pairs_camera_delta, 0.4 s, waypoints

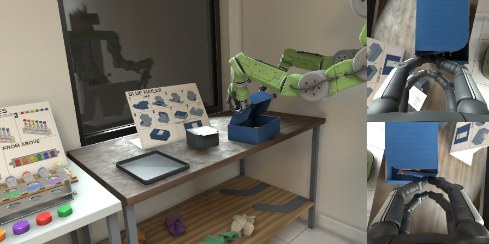R 433 -123 1464, -50 86 8, -72 -47 51, 0, tips 18 -5 145, 18 6 145, -18 6 145, -18 -4 145. L 253 -61 1265, 11 65 75, 72 47 -51, 0, tips 18 9 143, 18 0 142, -18 -5 143, -18 4 143. Base. Camera 426, -7 -97 -24

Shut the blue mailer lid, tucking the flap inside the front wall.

R: position x=+17 y=+22 z=-10 rotation rx=+0.0 ry=+1.2 rz=+0.3 thumb thumb_x=+1 thumb_y=+30 thumb_z=-21 index index_x=+0 index_y=-40 index_z=-32 middle middle_x=+0 middle_y=-40 middle_z=-32 ring ring_x=+0 ring_y=+39 ring_z=-33 | L: position x=+15 y=+20 z=-3 rotation rx=+0.1 ry=+0.4 rz=+0.0 thumb thumb_x=+0 thumb_y=-20 thumb_z=-11 index index_x=+0 index_y=+27 index_z=-18 middle middle_x=+0 middle_y=+29 middle_z=-19 ring ring_x=+0 ring_y=-29 ring_z=-19 | base forward=+1 left=+0 turn_left=+0.0
